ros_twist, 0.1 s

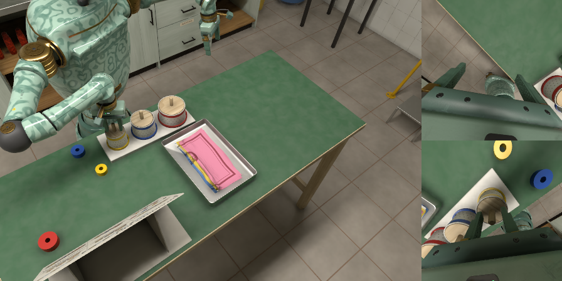R 342 -224 948, 0 0 -100, -81 -58 0, 40. L 450 330 1016, 18 3 -98, 17 -99 0, 110. Base. Camera 997 -743 1905, -26 54 -80, 87 49 5

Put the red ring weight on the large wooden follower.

right_twist: {linear: {x: 0.007, y: -0.009, z: 0.066}, angular: {x: 0.00, y: 0.00, z: 0.00}}
right_gripper: {position: 0.040}
left_twist: {linear: {x: 0.000, y: 0.000, z: 0.000}, angular: {x: 0.00, y: 0.00, z: 0.00}}
left_gripper: {position: 0.110}
cmd_vel: {linear: {x: 0.000, y: 0.000}, angular: {z: 0.00}}
